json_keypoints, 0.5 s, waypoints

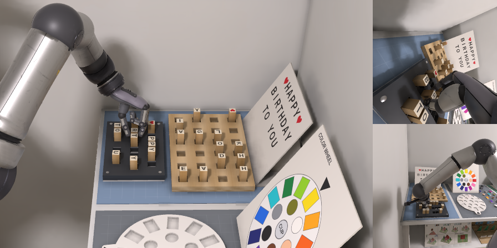R 484 -40 38, -21 -28 -94, 80 -61 0, 8, tips 12 24 105, 13 52 106, 6 37 56, -8 35 50. Base. Camera -194 -986 927, 53 60 -60, 77 -64 4
{"arm": {"points": [508.8, -7.0, 150.5, 472.8, -31.6, 37.8, 494.9, -48.4, 37.8], "thumb": [12.3, 24.1, 104.6], "index": [12.9, 52.0, 106.1], "middle": [5.7, 36.8, 55.8], "ring": [-8.3, 34.8, 50.0]}, "base": [0.0, 0.0, 0.000]}

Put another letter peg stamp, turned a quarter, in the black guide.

{"arm": {"points": [509.0, -17.7, 192.0, 474.3, -41.3, 78.3, 502.9, -59.6, 78.5], "thumb": [12.2, 20.8, 104.1], "index": [12.0, 57.1, 105.7], "middle": [5.7, 37.8, 59.3], "ring": [-8.3, 33.7, 54.6]}, "base": [0.1, 0.0, 0.001]}
